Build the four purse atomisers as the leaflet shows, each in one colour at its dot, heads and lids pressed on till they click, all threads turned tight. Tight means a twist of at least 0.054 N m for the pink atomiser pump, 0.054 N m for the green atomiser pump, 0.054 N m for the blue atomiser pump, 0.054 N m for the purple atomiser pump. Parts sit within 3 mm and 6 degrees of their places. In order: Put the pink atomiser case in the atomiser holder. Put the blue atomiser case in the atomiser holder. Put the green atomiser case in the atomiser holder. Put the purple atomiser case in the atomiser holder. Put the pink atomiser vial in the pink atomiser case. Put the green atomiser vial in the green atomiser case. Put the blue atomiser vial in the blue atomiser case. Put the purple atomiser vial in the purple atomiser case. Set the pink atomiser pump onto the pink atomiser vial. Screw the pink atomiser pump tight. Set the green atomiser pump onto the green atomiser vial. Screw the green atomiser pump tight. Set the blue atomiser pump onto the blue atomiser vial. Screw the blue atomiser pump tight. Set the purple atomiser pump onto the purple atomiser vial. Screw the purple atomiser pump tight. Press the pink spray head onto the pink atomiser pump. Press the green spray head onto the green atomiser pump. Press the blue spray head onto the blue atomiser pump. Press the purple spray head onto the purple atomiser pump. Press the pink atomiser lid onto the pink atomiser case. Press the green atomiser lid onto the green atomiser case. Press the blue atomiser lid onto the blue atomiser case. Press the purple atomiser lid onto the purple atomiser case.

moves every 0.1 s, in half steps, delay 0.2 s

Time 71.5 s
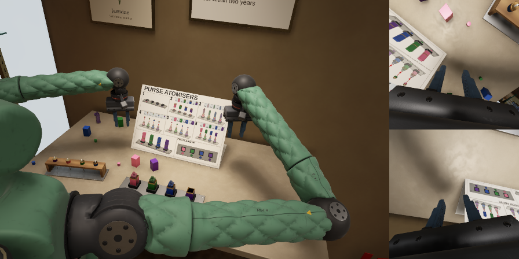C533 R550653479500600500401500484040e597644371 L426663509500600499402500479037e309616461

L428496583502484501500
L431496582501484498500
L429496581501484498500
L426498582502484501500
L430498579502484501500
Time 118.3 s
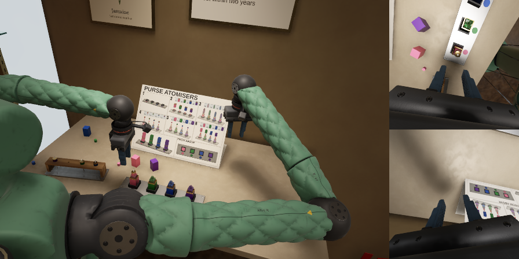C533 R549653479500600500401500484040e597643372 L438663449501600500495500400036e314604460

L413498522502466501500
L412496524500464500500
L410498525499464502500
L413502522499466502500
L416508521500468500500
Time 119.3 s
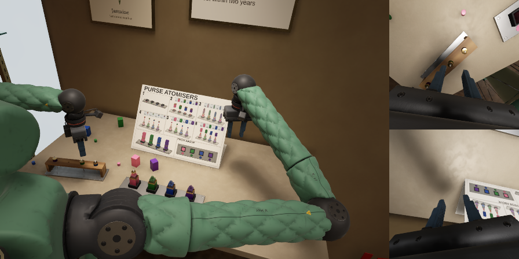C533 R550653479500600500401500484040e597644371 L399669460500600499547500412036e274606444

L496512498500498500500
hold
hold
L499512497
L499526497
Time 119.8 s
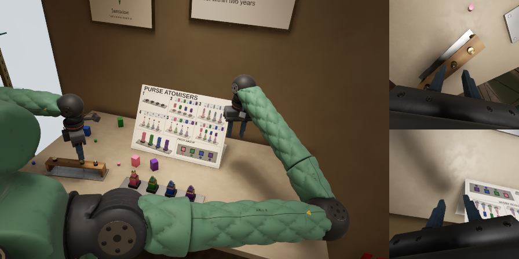C533 R550653479500600500401500484040e597644371 L398672461500600499549500413036e273608444

L498532499
L498530499
L499524497
L499514497
L499506497
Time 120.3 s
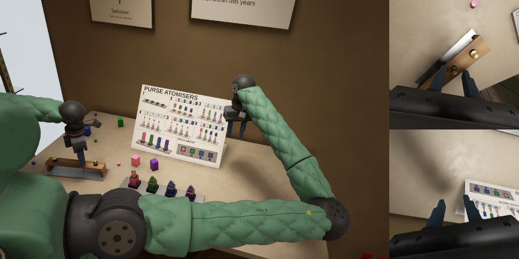C533 R550653479500600500401500484040e597644371 L398681461500600499549500413036e274612445

hold
hold
hold
L498498499502500501472
hold
hold
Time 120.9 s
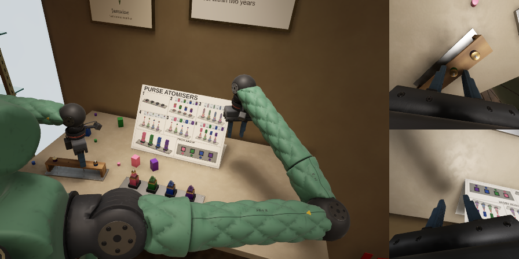C533 R550653479500600500401500484040e597644371 L398682461499600500549501413018e274613445

hold
L499486497
L499466497
L499442497e499470497
L499418497e503456495
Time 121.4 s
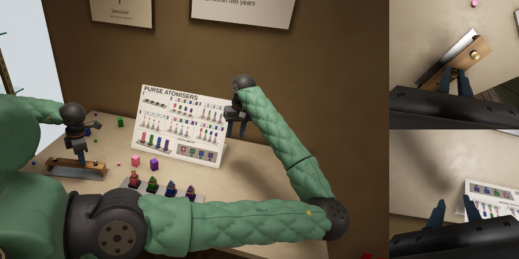C533 R550653479500600500401500484040e597644371 L398677461499600500549501413016e274611445

L515416492500492500500e519456503
L544438484498478499500e547464518
L566464479500468500500
L574480476500464500500
L575488474500464500500
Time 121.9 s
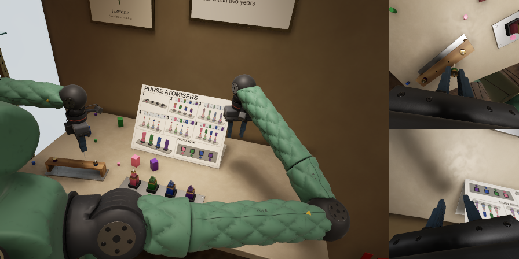C533 R550653479500600500401500484040e597644371 L409661458499600500564500423016e282599447

L572490475501464498500
L573492474501464498500
L575492474501464498500
L574492476500464500500e583478521
L572490475500464500500
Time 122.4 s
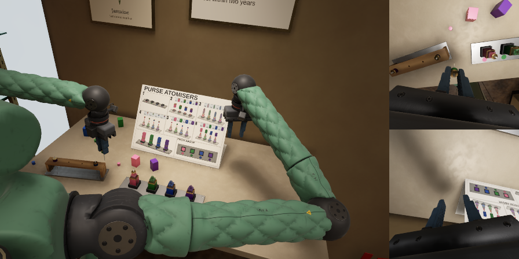C533 R550653479500600500401500484040e597644372 L428660452500600500585500447016e302593454

L573490474501464498500
L573492474501464498500
L571492477500466500500
L575490474500464500500
L572492475501464498500
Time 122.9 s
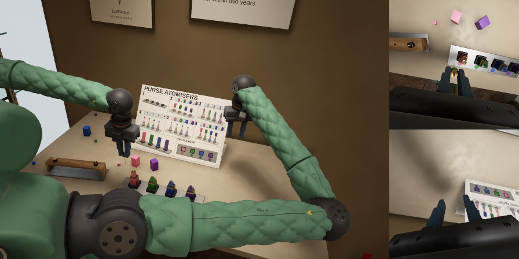C533 R550653479500600500401500484040e597643372 L449658446499600500598501479016e325586457

L570496476501466498500
L559502480500472500500
L549508482500476500500
L536514486501482498500
L521520490501488498500
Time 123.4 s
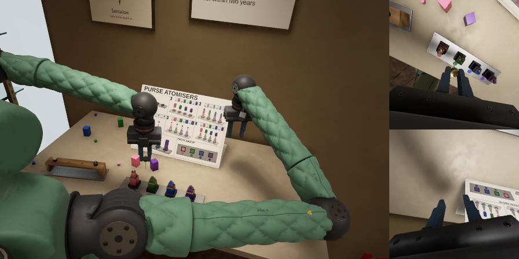C533 R550653479500600500401500484040e597643372 L468659440499600499599501510016e344582457

L508516493
L502508496
L499502497
L499500497
hold
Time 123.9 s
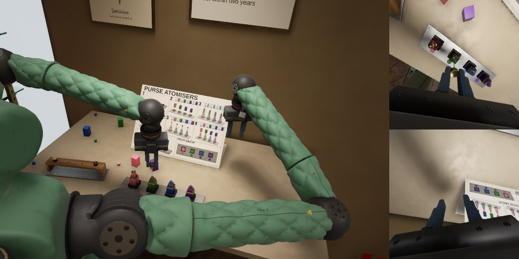C533 R550653479500600500401500484040e597643372 L470662440500600500599500514016e347584458

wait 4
L496496498
hold
hold
hold
L498506499
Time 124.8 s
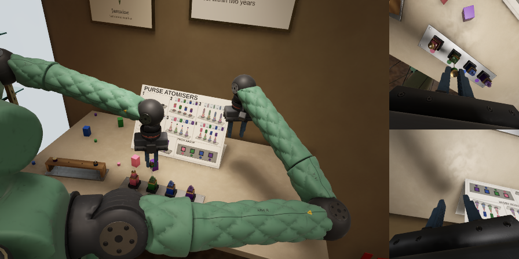C533 R550653479500600500401500484040e597643372 L470663440500600500599500514016e347584458

L500516500
L500524500
L498530499
L497532496
L497532496
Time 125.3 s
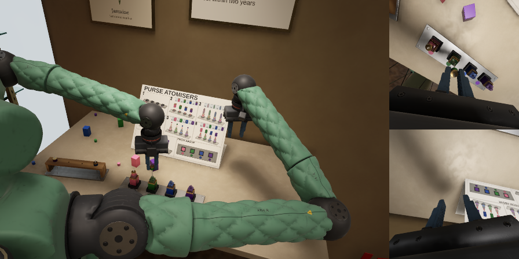C533 R550653479500600500401500484040e597643372 L470668440500600500599500514016e348586459

L499528497
L499524497
L499518497
L498510499
hold
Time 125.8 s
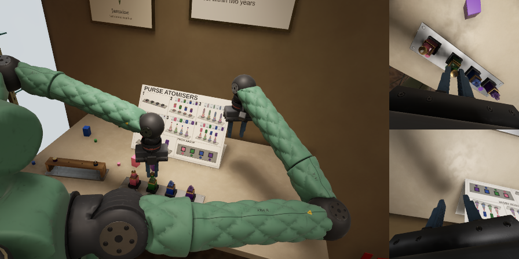C533 R550653479500600500401500484040e597643372 L470676440500600500599500514016e349590460

hold
L499498497500476500510
L499498497500454500509
L499498497502442501500
L499498497502440501500
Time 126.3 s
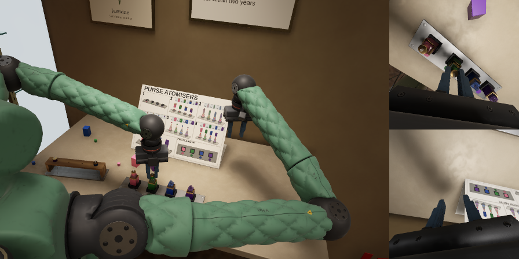C533 R550653479500600500401500484040e597643372 L470677440500600499595501531024e350589460

L497496496500438500500
L496496498501442498500
L498498499501462498500
hold
L499496497
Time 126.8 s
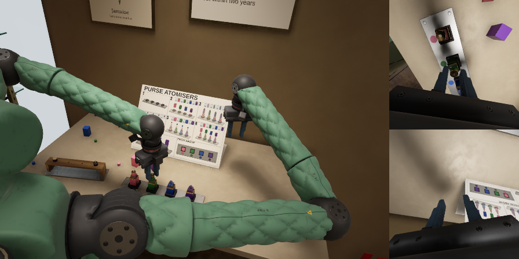C533 R550653479500600500401500484040e597643372 L470677440500600500567500574025e351583458

hold
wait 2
L497498496500522500484
L499498497500548500500
L498498499500574500500
L498498499500594500500
